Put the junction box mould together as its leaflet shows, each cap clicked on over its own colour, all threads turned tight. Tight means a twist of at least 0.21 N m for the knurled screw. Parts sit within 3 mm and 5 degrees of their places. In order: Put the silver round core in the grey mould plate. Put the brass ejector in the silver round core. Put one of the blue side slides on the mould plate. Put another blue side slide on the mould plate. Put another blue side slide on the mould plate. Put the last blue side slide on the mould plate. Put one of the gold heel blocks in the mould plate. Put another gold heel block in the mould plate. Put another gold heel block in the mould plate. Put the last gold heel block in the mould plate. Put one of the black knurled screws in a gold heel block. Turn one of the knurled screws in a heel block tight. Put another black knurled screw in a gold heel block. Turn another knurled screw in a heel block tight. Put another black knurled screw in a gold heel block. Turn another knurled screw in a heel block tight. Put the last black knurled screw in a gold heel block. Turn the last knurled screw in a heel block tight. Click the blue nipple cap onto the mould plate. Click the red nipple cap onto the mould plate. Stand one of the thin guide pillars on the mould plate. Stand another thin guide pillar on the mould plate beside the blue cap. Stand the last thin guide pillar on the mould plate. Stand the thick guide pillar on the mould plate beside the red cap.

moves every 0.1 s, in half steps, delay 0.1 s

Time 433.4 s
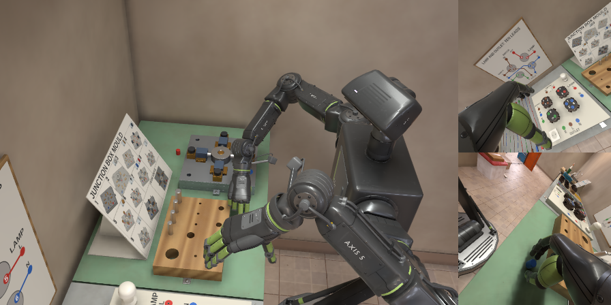C540 R523786521500600500492500400032t515524625i524570625m506571626r490540566l478540559e564707599 L514673386500600501600500492096t515512623i521394624m504394625r487393622l472396602e592666350

Rt500506500i500496500m500494500
hold
Rt500506500i500496500m500494500
Rt500505500i500496501m500494500
Rt500504500i500496501m500494500
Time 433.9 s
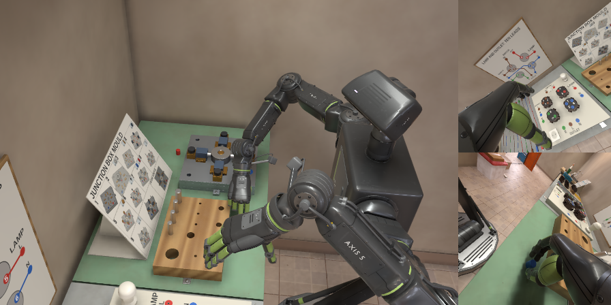C540 R523786521500600500492500400020t515530625i524566625m506564626r490540566l478540559e564707599 L514673386500600501600500492096t515512623i521394624m504394625r487393622l472396602e592666350

Rt500505500i500494500m500494500
Rt500503499i500492499m500494499
Rt499500499i500493499m500499499
Rt500504499i500499500m500498499
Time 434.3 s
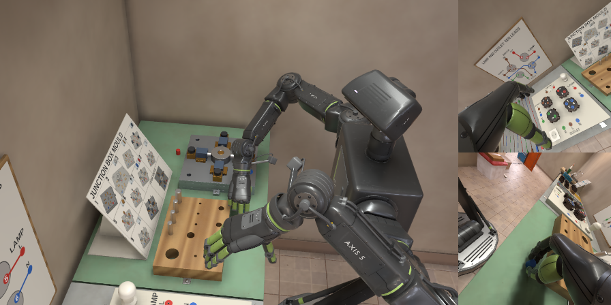C540 R523786521500600500492500400012t516532625i524560626m506559626r490540566l478540559e564707599 L514673386500600501600500492096t515512623i521394624m504394625r487393622l472396602e592666350

Rt501510498i499499499m500496498r500500499
Rt501513497i499498499m500495498r500500497l501500497
Rt501510497i499496498
Rr500500497
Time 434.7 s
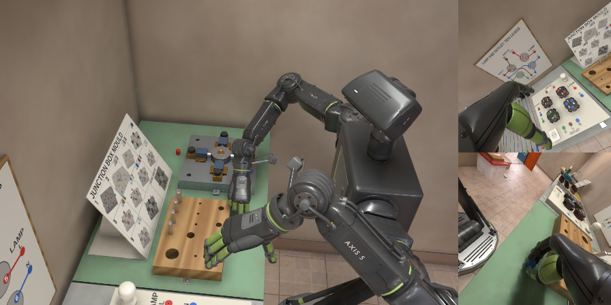C540 R523786521500600500492500400011t515534625i524560626m506559626r490540564l479540557e564707599 L514673386500600501600500492096t515512623i521394624m504394625r487393622l472396602e592666350

Rr500500497l500500498
Rl500500498
R501494502r500500497l500500498
R503476501r500500497l500501498
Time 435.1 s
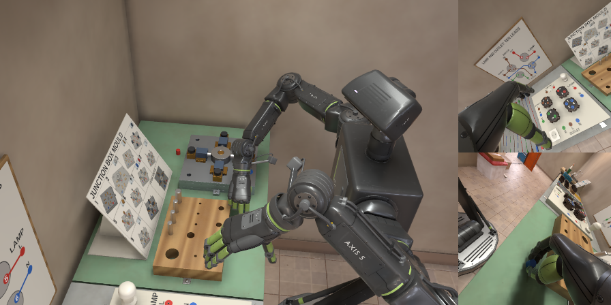C540 R523786521500600500492500400010t515534624i524560625m507559626r491540561l479540555e564707599 L514673386500600501600500492096t515512623i521394624m504394625r487393622l472396602e592666350

R503454501
R503432510501502502500
R505418525501508502500r499501498l500501498
R509430561500520500500
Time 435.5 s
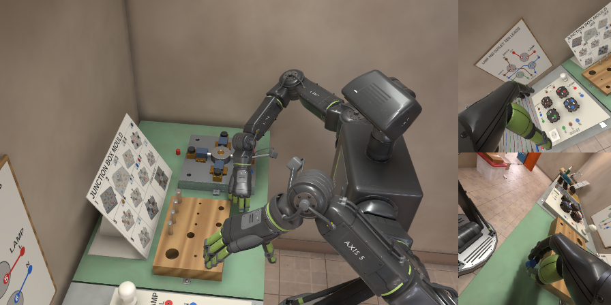C540 R523777522499600500491500400010t515534624i524560625m507559626r491540559l479541553e567703601 L514673386500600501600500492096t515512623i521394624m504394625r487393622l472396602e592666350

R514452598499532498500t501510498i499495499m499494498
R518470618499538498500t501511497r500502499
R518480623500540500500t501513496i499494498m500493497
R516490615500538500500
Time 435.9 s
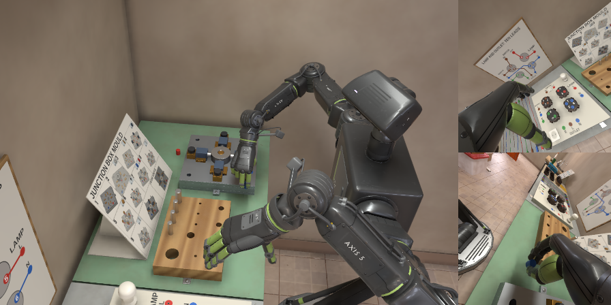C540 R525765540500600500471500404010t516534625i524560626m506558626r490541557l478542551e587700608 L514673386500600501600500492096t515512623i521394624m504394625r487393622l472396602e592666350

R513500601500534500500t501512496r500501499
R508504576502526499500
R506506552502518499500t501509498i499496499m499495498
R504510532500510500500
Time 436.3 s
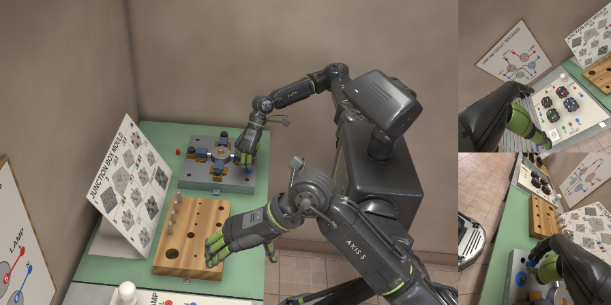C540 R529765563499600500447500415010t516534624i524559625m507558626r490543556l478542551e608701610 L515673386500600501600500492096t515512623i521394624m504394625r487393622l472396602e592666350

R502512520500506500500
R500510509t500509497
R499508503
hold
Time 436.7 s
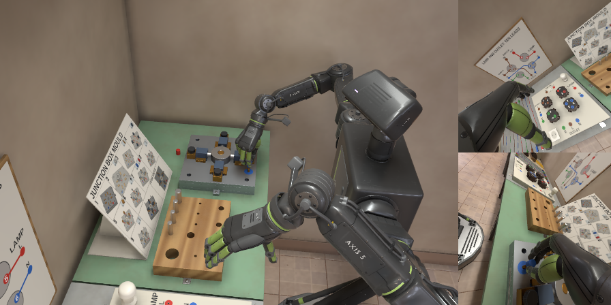C540 R529767567500600500443500418010t516534625i524560626m506558626r490543556l478542551e609701610 L514673386500600501600500492096t515512623i521394624m504394625r487393622l472396602e592666350

hold
hold
hold
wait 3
R500504500502500495500
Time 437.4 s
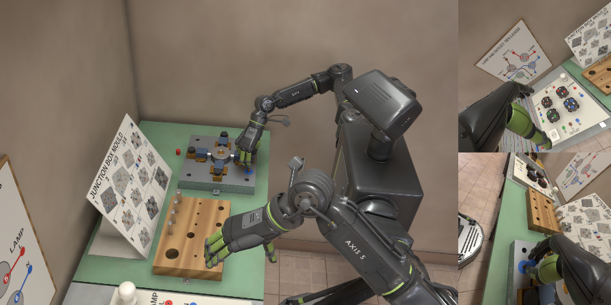C540 R529768567500600500443500417010t516534624i524560626m506558626r490543556l478542551e609701610 L514673386500600501600500492096t515512623i521394624m504394625r487393622l472396602e592666350

R499510498504500491500
R497510499504500491500
R500506500503500494500
R500502500
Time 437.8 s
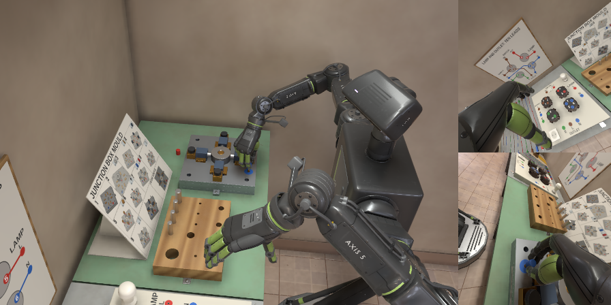C540 R529770567506600503444506418010t516534624i524560626m506558626r490543556l478542551e605701610 L514673386500600501600500492096t515512623i521394624m504394625r487393622l472396602e592666350

hold
hold
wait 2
R500502500
R500504500498500501500
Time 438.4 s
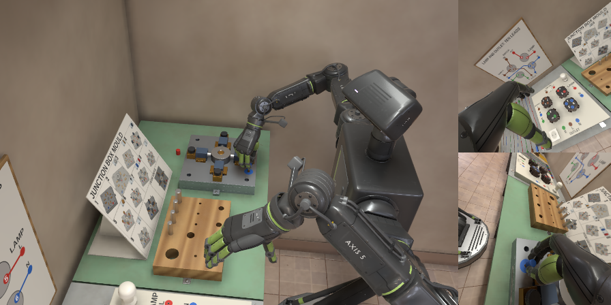C540 R529770567506600503444506418010t516534624i524560626m506558626r490543556l478542551e605701610 L514673386500600501600500492096t515512623i521394624m504394625r487393622l472396602e592666350

R500506500
R503506501
R502506499
R500504500
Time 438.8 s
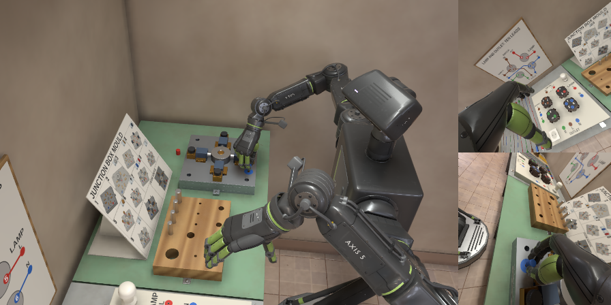C540 R529771567505600502444505417010t516534624i524560626m506558626r490543556l478542551e605701610 L514673386500600501600500492096t515512623i521394624m504394625r487393622l472396602e592666350

R500502500
hold
hold
hold
R500504500t499514495i498492497m500494497r500500501l500500501
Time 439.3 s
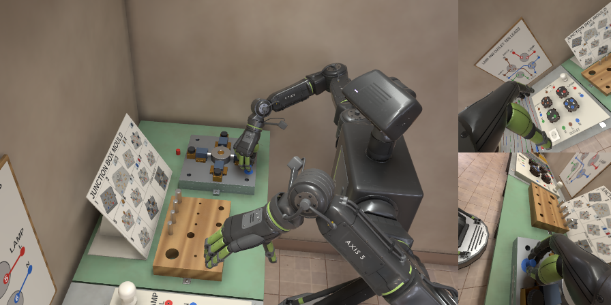C540 R529772567505600502444505417010t516534624i524560626m506558626r490543556l478542551e605701610 L514673386500600501600500492096t515512623i521394624m504394625r487393622l472396602e592666350

R500510500t500521492i498489496m500490495
R500512500t501521492
R500510500r500500499l500500499
R502510499
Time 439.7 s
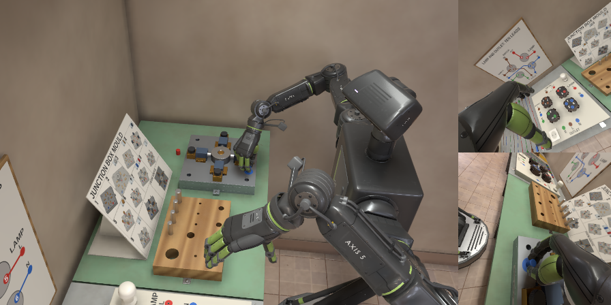C540 R529774567505600502444505418009t515534624i524559625m506558626r490543557l478542552e604702610 L514673386500600501600500492096t515512623i521394624m504394625r487393622l472396602e592666350

R502512499t502524491i497488496m499488495
R502514499t503527489i497487495m499487494
R501516502t503529487i497486494
Rm499487494
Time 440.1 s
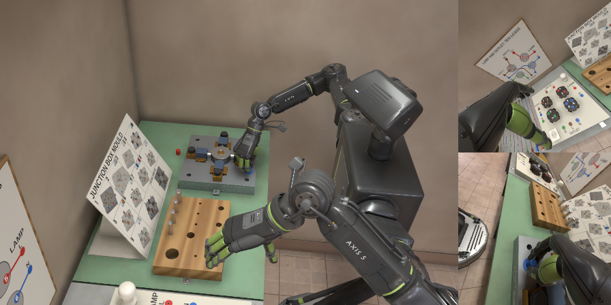C540 R529775567505600502444504418008t515534624i524558625m506557625r490543556l478542551e604702610 L515673386500600501600500492096t515512623i521394624m504394625r487393622l472396602e592666350

hold
Rt504529487
hold
Rt504526490i498489496m500489496
R501508502t503521493i498492497m501492497
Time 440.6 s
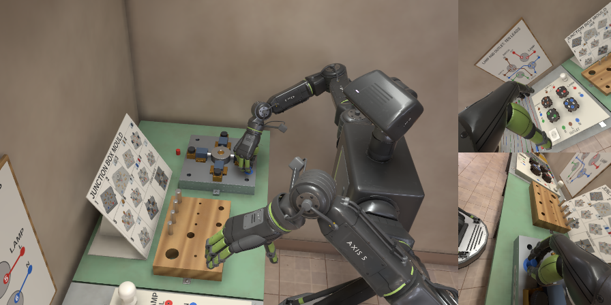C540 R529775567505600502444504417007t514535624i524557625m505557625r490543556l478542551e604702610 L515673386500600501600500492096t515512623i521394624m504394625r487393622l472396602e592666350

R501502502t503517495i498493498m501493498
R501498502t502515495i498494498m500494498
R501494502t502513496i499494498m500495498
R500492500t501512496i499494498m500495498
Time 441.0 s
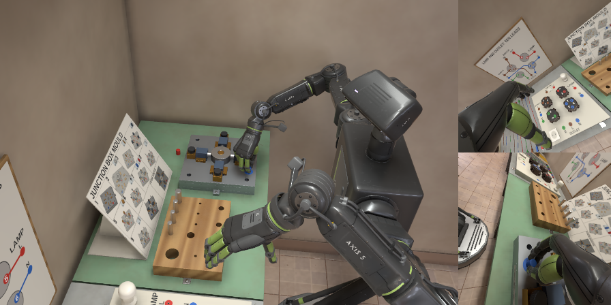C540 R529775567505600502444505417009t515534624i524559625m506558626r490543556l478542551e604702610 L514673386500600501600500492096t515512623i521394624m504394625r487393622l472396602e592666350

R500490500t501509497i499495498m500496498
Rt501507498i499496499m500497499
Rt501508498m500496498r500500501l501500501
Ri499494498
Rm500495498
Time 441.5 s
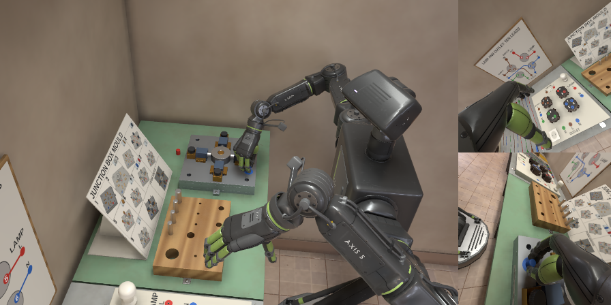C540 R529774567505600502444505418010t516534625i524560626m507559626r490543557l478542552e604702610 L514673386500600501600500492096t515512623i521394624m504394625r487393622l472396602e592666350

Ri498494498
hold
Rt501506498i499496498m500497498
R502492499t500502499i500498499m500499499
Rt500499500i501501500m500501500
Rt500497500i500503500m500503500
R502496499t500495500i500505500m500505500
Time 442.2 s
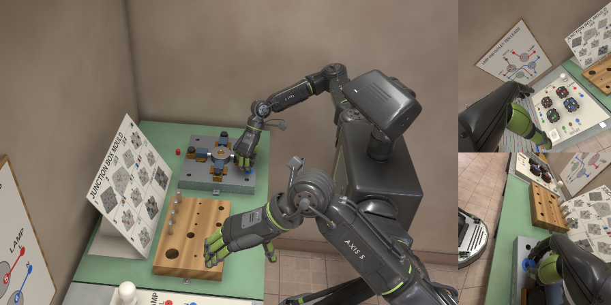C540 R529773567505600502444505418013t515532625i525561625m507560626r490543557l478542552e604702610 L514673386500600501600500492096t515512623i521394624m504394625r487393622l472396602e592666350

Rt500491500i500509500m500511499r500500503l500500502
Rt500493500i500507500m500508499r500500504l500500503
R501490502t500496500r500499503l500498505
R503478501i499501500r500499502l500499503
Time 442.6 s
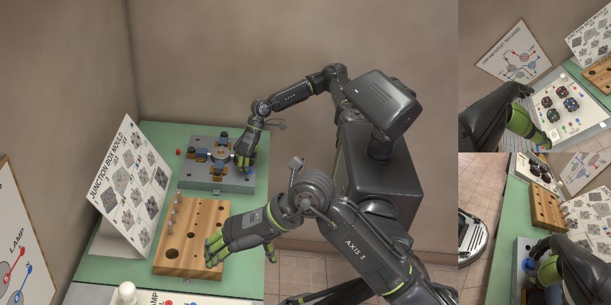C540 R529773567505600502444505417030t515524625i524569625m507570625r490542560l478541554e605702610 L514673386500600501600500492096t515512623i521394624m504394625r487393622l472396602e592666350

R502472499m500499500r500498505
R500474500l500500502
R500484500
hold
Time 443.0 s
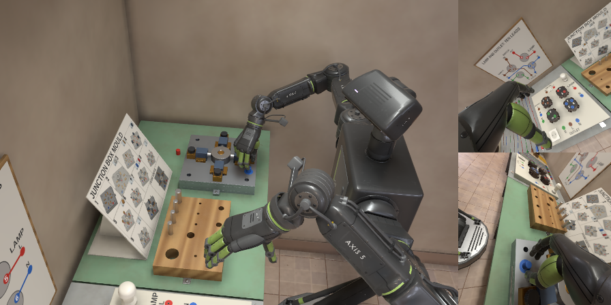C540 R529768567505600502444505418031t515524624i524570625m507569625r490540565l478540557e606701610 L514673386500600501600500492096t515512623i521394624m504394625r487393622l472396602e592666350

Rr500500501l501499502
hold
R500494500500498500500m500501500
R497476502500490500500
R490460506501478502500
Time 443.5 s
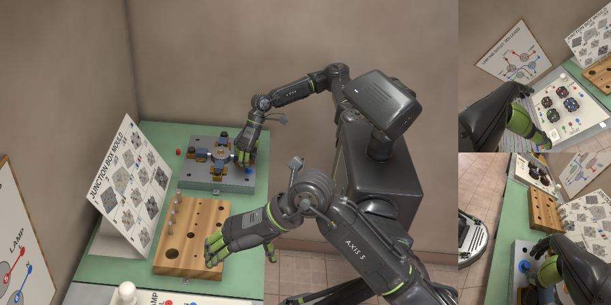C540 R529767567505600502445505417031t515524624i524570625m507569625r490540566l479539560e606701610 L514673386500600501600500492096t515512623i521394624m504394625r487393622l472396602e592666350

R476468514501456502500
R464484518500434500500e419488495 Le498500501
R458494519500424500500
R455496523500422500500
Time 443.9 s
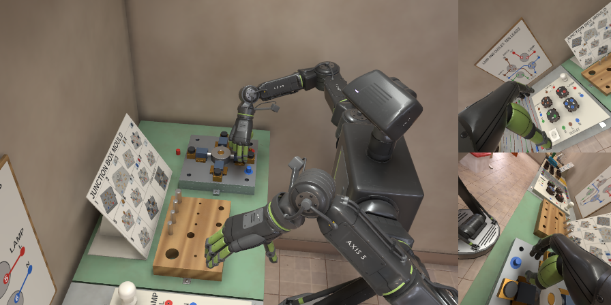C540 R522761571503600504486505401031t515524624i524570625m507570625r490540566l479539560e591699609 L514673386500600501600500492096t515512623i521394624m504394625r487393622l472396602e592666350

R459498521500422500500
R459496521498422501500
R462496522500422500500
R462496522501420502500
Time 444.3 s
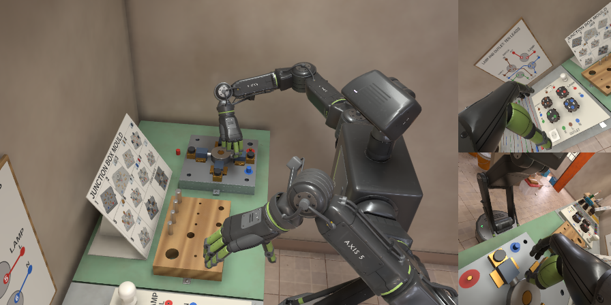C540 R514761575501600504536503407031t515524624i524570625m507570625r490540566l479539560e575699604 L514673386500600501600500492096t515512623i521394624m504394625r487393622l472396602e592666350

R459496521501420502500e413492448
R460498523500422500500
R460496523503422501500
R461498524503422501500
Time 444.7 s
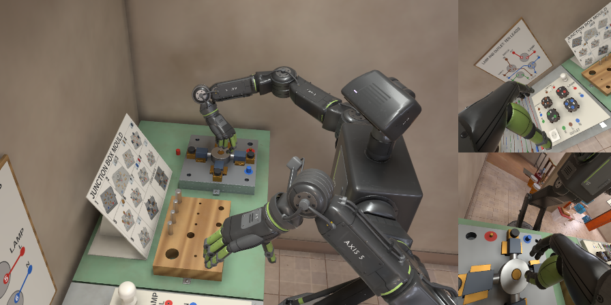C540 R503760580498600502586503449031t515524624i524570625m507570625r490540566l479539560e552698591 L514673386500600501600500492096t515512623i521394624m504394625r487393622l472396602e592666350

R461496524503420501500e440484442
R461498524502420499500e453482444
R459496525503420501500
R459500525503422501500
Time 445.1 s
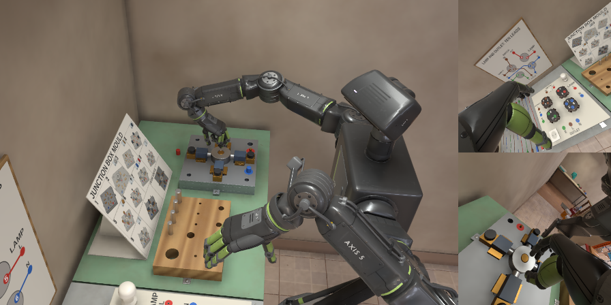C540 R494760585498600500600502505031t515524624i524570625m507570625r490540566l479539560e542695579 L514673386500600501600500492096t515512623i521394624m504394625r487393622l472396602e592666350

R459500525503422501500
R460500527503420501500
R460500527503420501500
R459500525501420502500
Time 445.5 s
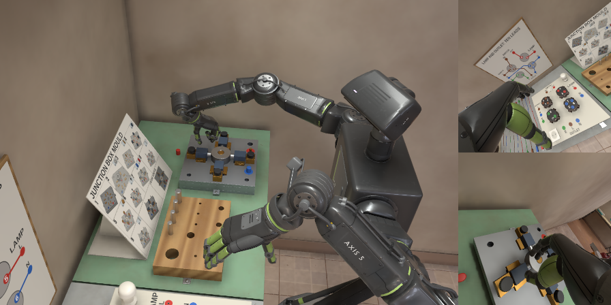C540 R487760589498600500585502553031t515524624i524570625m507570625r490540566l479539560e539694576 L514673386500600501600500492096t515512623i521394624m504394625r487393622l472396602e592666350

R459500525501420502500
R460500527503420501500
R459500525503420501500
R460500523501420502500
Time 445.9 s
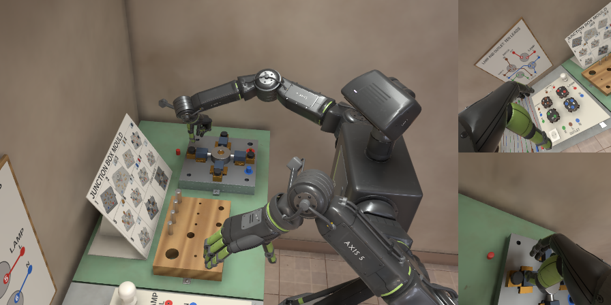C540 R476760594500600499534501594031t515524624i524570625m507570625r490540566l479539560e541691578 L514673386500600501600500492096t515512623i521394624m504394625r487393622l472396602e592666350

R461500524501422502500
R459500525501422502500
R459500525501420502500
R460502523501420502500
